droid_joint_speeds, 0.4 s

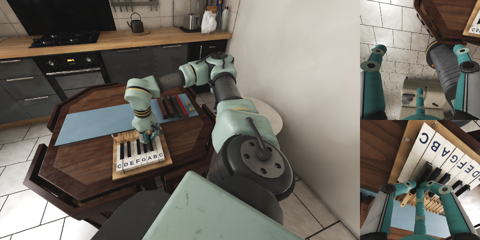R joints 97 65 -104 123 -124 97 158, 407 -320 814, 5 -1 -100, 63 78 3, 6, tips 0 -18 146, 8 4 144, -6 4 145. L joints 122 24 -99 78 -106 124 -80, 524 137 1080, 0 0 -100, 0 -100 0, 142, tips 0 82 147, 71 -41 147, -71 -41 147. Torso joints 253. Base. Head -56 43. Camera 72 -70 1294, 41 -61 -68, -83 -56 0

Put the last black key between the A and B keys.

[-0.05, -0.01, 0.00, -0.01, -0.03, -0.04, 0.02, 0.94, 0.000, -0.034, 0.015, 0.008, 0.017, 0.006, -0.011, 0.022, 0.010, 0.00, 0.00, 0.00, 0.00, 0.00, 0.00, 0.00, 0.00, 0.000, 0.000, 0.000, 0.000, 0.000, 0.000, 0.000, 0.000, 0.000, 0.001, 0.000, 0.000, 0.000, 0.00, 0.00]
